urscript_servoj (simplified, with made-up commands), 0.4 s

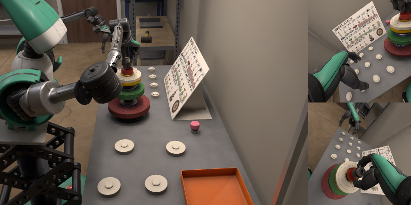R joints 127 31 -86 106 105 -64 15, 443 61 1056, 0 -1 -100, 44 90 -1, 44, tips 14 17 124, 24 76 125, 6 76 125, -10 41 64, -21 39 58. L joints 110 106 -75 125 106 -71 9, 407 353 998, -4 -16 -99, -97 26 0, 80, tips 15 1 124, 24 -94 125, 6 -95 125, -10 -40 66, -22 -39 59. Torso joints 168. Base. Camera 299 -1087 1574, 19 82 -53, 97 -22 0
right: servoj([2.2082, 0.5400, -1.4982, 1.8506, 1.8300, -1.1224, 0.2632])
right: rq_move(137)
right: set_thumb([0.014, 0.017, 0.124])
right: set_index([0.024, 0.076, 0.125])
right: set_middle([0.006, 0.076, 0.125])
right: set_ring([-0.010, 0.041, 0.064])
right: set_little([-0.021, 0.039, 0.058])
left: servoj([1.9233, 1.8524, -1.3167, 2.1872, 1.8464, -1.2358, 0.1546])
left: rq_move(42)
left: set_thumb([0.015, 0.001, 0.124])
left: set_index([0.024, -0.094, 0.125])
left: set_middle([0.006, -0.095, 0.125])
left: set_ring([-0.010, -0.040, 0.066])
left: set_little([-0.022, -0.039, 0.059])
set_torso([0.168])
set_base([0.000, 0.000, 0.0000])

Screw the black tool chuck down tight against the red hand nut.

right: servoj([1.9914, 0.3467, -1.3115, 1.4503, 2.2092, -1.4885, -0.8374])
right: set_index([0.024, 0.077, 0.125])
right: set_middle([0.006, 0.077, 0.125])
right: set_ring([-0.010, 0.040, 0.065])
right: set_little([-0.021, 0.039, 0.060])
left: servoj([1.9276, 1.8529, -1.3109, 2.1867, 1.8501, -1.2423, 0.1552])
left: set_ring([-0.010, -0.040, 0.065])
left: set_little([-0.021, -0.040, 0.060])
set_torso([0.166])
set_base([0.000, 0.000, -0.0001])
